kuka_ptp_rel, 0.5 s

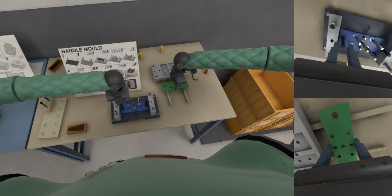R joints 63 55 -97 110 -116 69 -31, 633 -272 899, 0 0 -100, -100 -4 0, 58. L joints 61 40 -95 124 57 -83 87, 520 72 954, 1 0 -100, 0 -100 0, 23. Torso joints 913. Base. Head -9 60. Camera 132 -12 1655, 49 -8 -87, -15 -99 0

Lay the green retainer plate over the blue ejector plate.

R: PTP_REL {A1 5.14, A2 -1.37, A3 1.25, A4 8.25, A5 2.89, A6 7.51, A7 7.81}
R: GRIP(47.8)
L: PTP_REL {A1 6.08, A2 8.78, A3 0.39, A4 1.97, A5 6.49, A6 2.08, A7 -18.16}
L: GRIP(38.4)
SET_torso({t1 -1.4})
SET_base({forward 0.1, left 0.1, turn_left 0.04})
